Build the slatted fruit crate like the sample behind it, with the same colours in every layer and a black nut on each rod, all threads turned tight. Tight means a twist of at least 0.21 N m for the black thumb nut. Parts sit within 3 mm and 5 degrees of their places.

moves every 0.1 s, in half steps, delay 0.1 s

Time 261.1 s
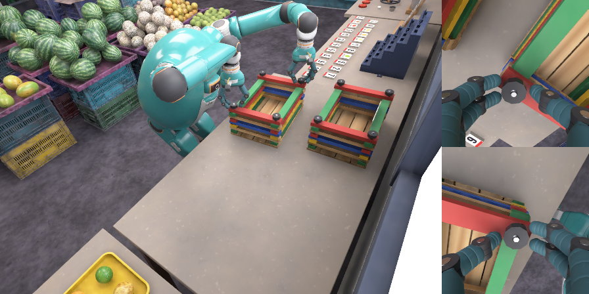C544 R497658476500600500400500498033t500475646i512525647m488524646e457597413 L569657510501600500403501477033t500526646i512475647m488476646e566614583

R498500501500392500500 L502500499500406500500
R498500501500392500500 L500500500500406500500e496486505
R498500501500392500500 L500500500500406500500
R498500501500390500500e505512496 L502500499500404500500
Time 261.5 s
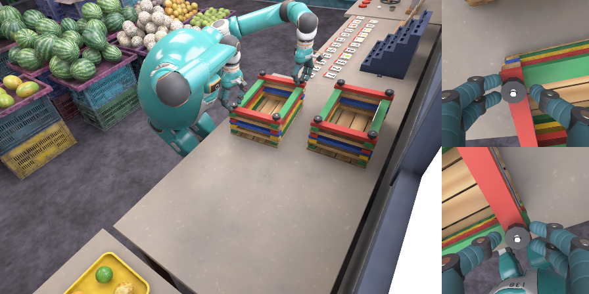C544 R497658476500600500426500433033t500475646i512525647m488524646e458599413 L569657510500600500434500424033t500526646i512475647m488476646e566613583

R498500501501390502500 L502500499499404498500
R497500500501392502500 L500498500499406498500
R499500498500392500500e505514496 L501500502500406500500
R499500498500392500500 L503500500500406500500
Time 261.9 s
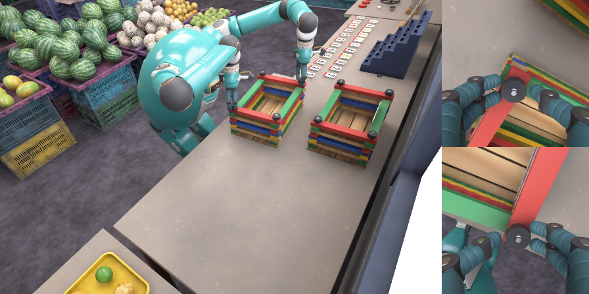C544 R496658476500600500499500400033t500475646i512525647m488524646e459602412 L569657510500600500500500400033t500526646i512475647m488476646e565611584

R499500498500392500500 L502500499500406500500e496484501
R499500498500392500500 L500500500500406500500
R499500498500392500500e505514496 L501500502500406500500
R499502498500392500500 L501500502500406500500
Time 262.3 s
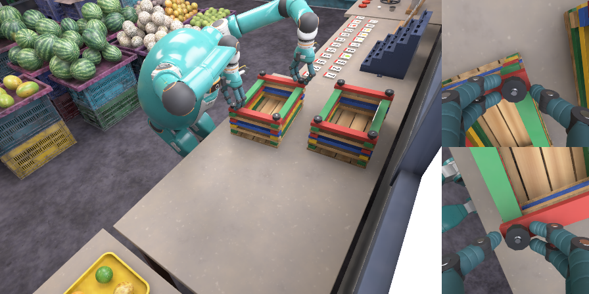C544 R496658476500600500572500431033t500475646i512525647m488524646e461606411 L569657510500600500566500425033t500526646i512475647m488476646e564608584

R502500499500394500500 L500500500500408500500
R502500499501410502500e506514498 L500500500500418500500
R500500500501430502500 L501500502500434500500
R500500500500460500500 L501500502500462500500
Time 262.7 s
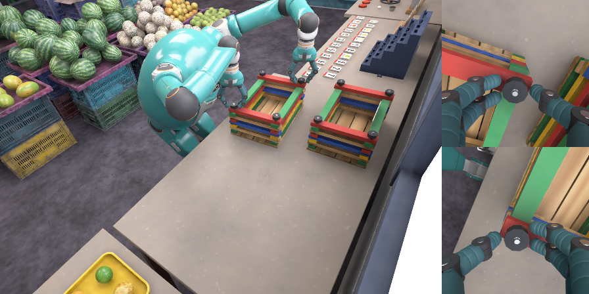C544 R496658476500600500600500500033t500475646i512525647m488524646e462609410 L569657510500600500598501482033t500526646i512475647m488476646e564606584

R500500500 L500500500
hold
L499500498500500500500
hold
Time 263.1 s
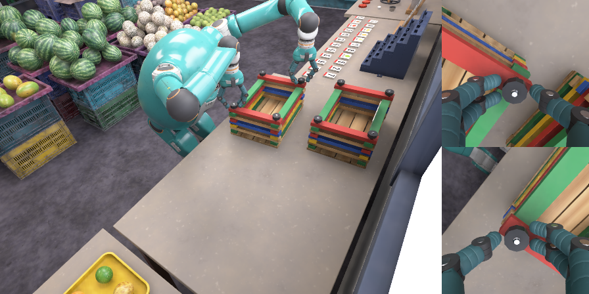C544 R496658476500600500598500517033t500475646i512525647m488524646e462610410 L569657510499600500600501499033t500526646i512475647m488476646e564606585

L500500500
Rt500504500i500495500m500496500 Lt500495500i500504500m500504500
R500500500500502500500t500505500i500494500 L501500502500504500500t500494500i500505500m500505500
R502500499500506500500t500505500i500494500m500496500 L501498502500506500500t500494500i500505500
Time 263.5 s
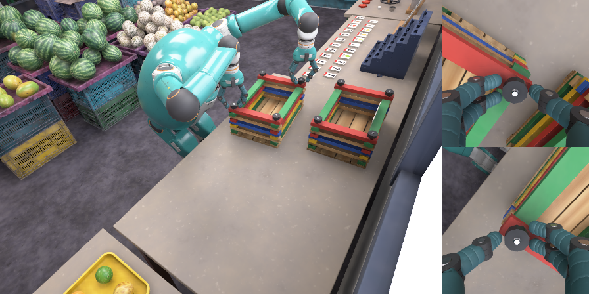C544 R496658476500600500599500517029t500476646i512523647m488523646e462610410 L569657510499600500600501499029t500524646i512477647m488477646e564606584

Rt500505500i500494500m500496500 Lt500494500i500505500m500505500
Rt500503500i500494500m500496500 Lt500499500i500505500m500505500
R500500500500502500500t500500499i500499499m500496500 L498500501500504500500i500505500m500500499
R500500500500508500500t500506498i500495498m500497499 L498500501500508500500t500492497i500504498m500504498
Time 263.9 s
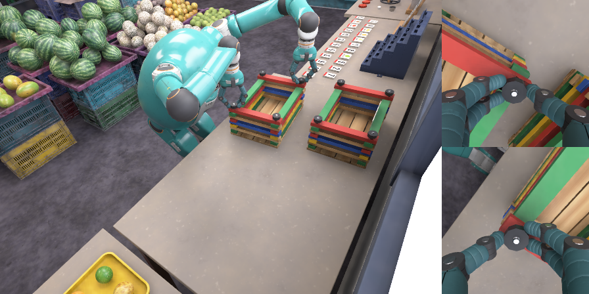C544 R496658476500600500599500514022t500479646i512518648m488519647e462610410 L569657510499600500600501496022t500521646i512482647m488481647e564606585

R500500500500524500500t500517493i500487495m500490496 L500500500500522500500t500480492i500510496m500512496
R498500501500544500500t500527488i500479492m500482493 L500500500500540500500t500471486i500517492m500520492e499496498
R500498500500574500500t500529486i500477490m500480492e491484502 L499500498500560500500t500470484i500520491m500522491
R500498500499600498500t500525488i500479491m500482493 L497498500500574500500t500471485
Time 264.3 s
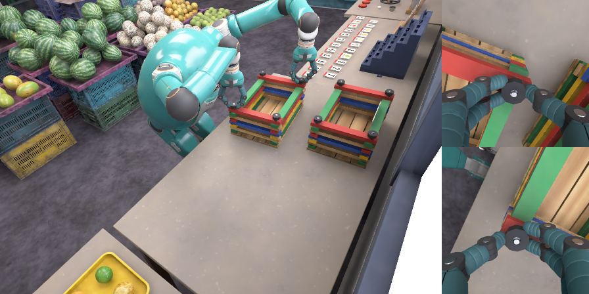C544 R496658476500600500599500489018t500482645i512517647m488518646e462609410 L570657510500600500596500474018t500518645i512483646m488482646e564606585

R500498500499612498500t500521491i500483493m500486495e494482505 L497498500500582500500t500472486
R501498502500614500500t500520491 L497498500500582500500
R500498500500614500500t500519492i500484494m500487495e491480505 L497498500500582500500
R500498500500614500500 L497498500500582500500
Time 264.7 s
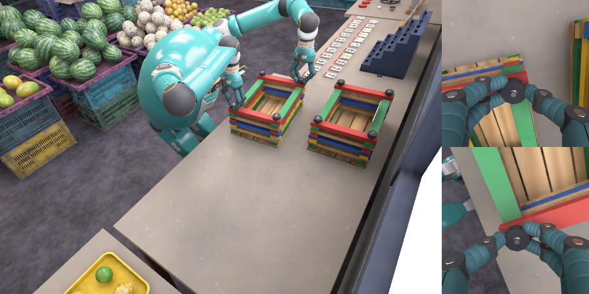C544 R497658476500600500559500419018t500482645i512517647m488518646e460606411 L569657510500600500565500424018t500518645i512483646m488482646e564608584

R500498500500614500500e490482503 L497498500500582500500
R500498500500614500500 L497498500500582500500
R500498500500616500500e492480506 L498498501500580500500
R500500500500616500500 L498498501500580500500
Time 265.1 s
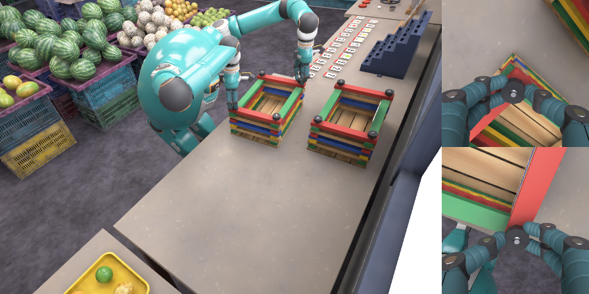C544 R497658476500600500466500406018t500482645i512517647m488518646e458601412 L569657510500600500501500400018t500518645i512483646m488482646e565610584

R500500500499614498500 L498498501500582500500
R498498501498610501500e494484505 L498498501500580500500
R498498501500596500500 L498498501500576500500
R498498501500574500500t500521491i500482493m500485494 L501498502500568500500
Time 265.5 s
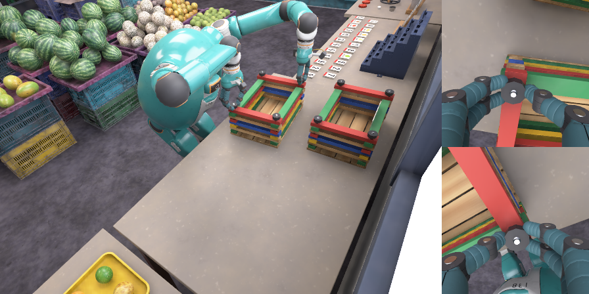C544 R497658476500600500412500452018t500482645i512517647m488518646e457598413 L569657510500600500450500413018t500518645i512483646m488482646e566612584

R500498500500542500500t500523489i500480492m500483493 L501498502500542500500
Rt500526487i500478491m500481492
Rt500527486i500478490m500480491
hold
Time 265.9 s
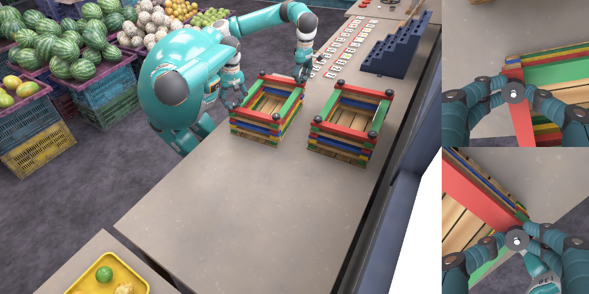C544 R497658476500600500403500476018t500482645i512517647m488518646e456597413 L569657510500600500430500429018t500518645i512483646m488482646e566614583

hold
R500498500500502500500
R500498500500516500500 L501498502500512500500
R500498500500538500500 L501498502500536500500
R499498498500560500500e492488503 L501498502500560500500e497498502
R499498498500578500500 L500498503500578500500
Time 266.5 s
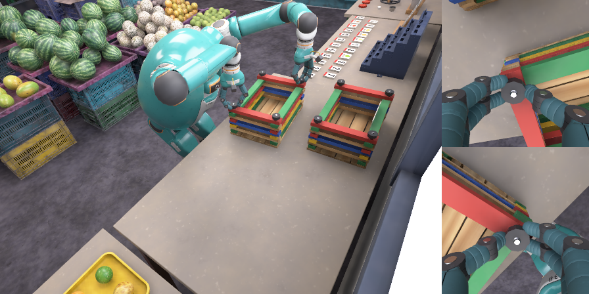C544 R497658475500600500400500495018t500482645i512517647m488518646e456597413 L569657510500600500418500442018t500518645i512483646m488482646e566614583

R499498498499588498500 L500500503500586500500
R499498498500592500500e492486506 L501500502500588500500
R499498498500588500500 L501498502500586500500
R499498498500584500500 L501500502500582500500
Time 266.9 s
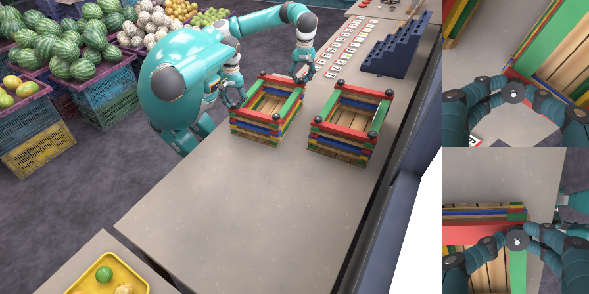C544 R497658475500600501417500556018t500482645i512517647m488518646e455594414 L569657510500600500400500502018t500518645i512483646m488482646e566615584

R499498498500578500500 L500500503500576500500
R499498498500568500500e494490505 L500498503500566500500
R500498500498548501500 L500500503501548502500
R500498500500524500500t500526487m500477491 L500500503501524502500
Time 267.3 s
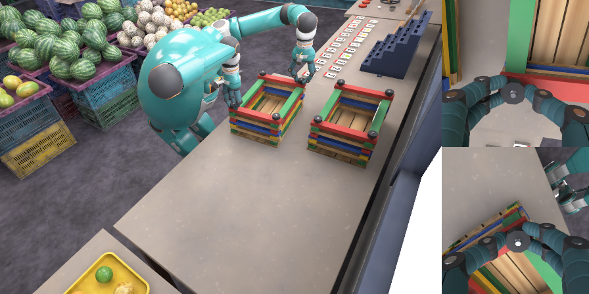C544 R496658475500600500456500590017t500483645i512515646m488520646e453593414 L569657511501600499413501550018t500518645i512483646m488481646e567617584

R503498500i500481492m500475490
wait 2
Rt500513495i500491497m500487496 L500498503t500486494i500511496m500512496
R503496500t500501500i500500499m500499500 Lt500501500i500501500m500501500
R503494500t500499500i500501500m500501500 L500496500t500502500i500499500m500499500
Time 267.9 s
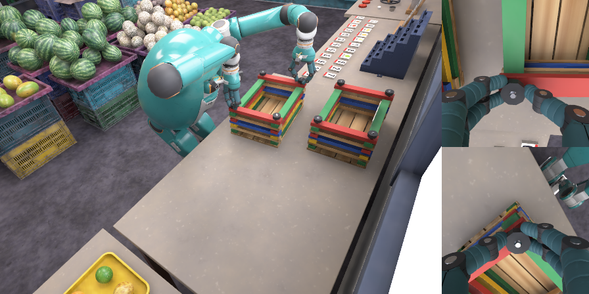C544 R496658475500600501462499593018t500483645i512515646m488521646e453592414 L569657511500600500416500554019t500518645i512482646m488481646e567617584

R503492500t500497500i500502500m500502500 L498490501t500502500i500498500m500498500
R501474502t500497499i500502499m500503499 L498470504500502500500t500502500i500497500m500497500e494474499
R496454498t500492500i500510500m500507500 L497450510t500508500i500492500m500493500e489452509
R479438486t500484501i500520499m500515500e468498494 L488438537t500516500i500483500m500484500e487450533
